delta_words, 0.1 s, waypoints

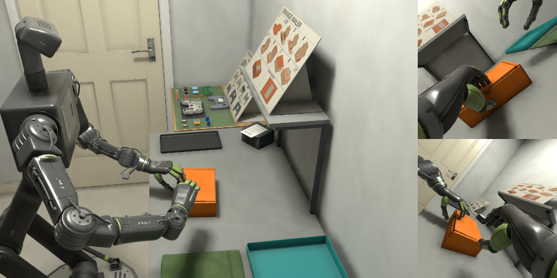R -90 931 1143, 17 70 69, 11 -71 69, 44, tips 15 17 124, 21 77 125, 4 77 125, -12 78 122, -27 80 109. L -144 1020 1328, 57 81 -12, -79 59 17, 41, tips 15 -19 125, 21 -75 125, 3 -76 125, -12 -75 121, -27 -77 109. Base. Camera 1850, -1 52 86, 100 1 0

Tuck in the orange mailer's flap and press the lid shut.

R right 1 down 1 tipaway 0 close 1t500500500i500500500m500501500r500499500l500500500 L down 5 tipaway 0 close 1t500500500i500500501m500501500r500500500l500500500 B500499500
